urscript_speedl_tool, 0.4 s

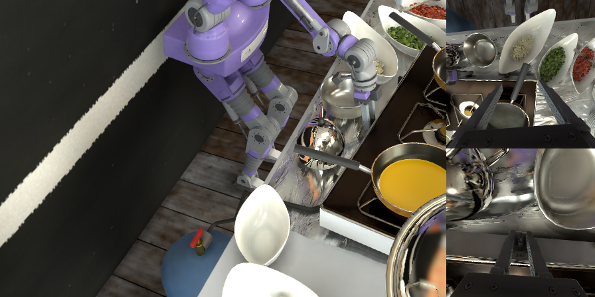R 300 1197 1217, 15 98 -9, 55 0 84, 24. L 426 938 1485, 0 100 0, 46 0 89, 80. Camera 2022, -8 72 69, 99 11 0

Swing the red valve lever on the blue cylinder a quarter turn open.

speedl(in_tool([0.000, -0.002, -0.063, 0.00, 0.00, 0.04]), a=5) # right
rq_move(179) # right
speedl(in_tool([0.000, 0.000, 0.000, 0.00, 0.00, 0.00]), a=5) # left
rq_move(0) # left
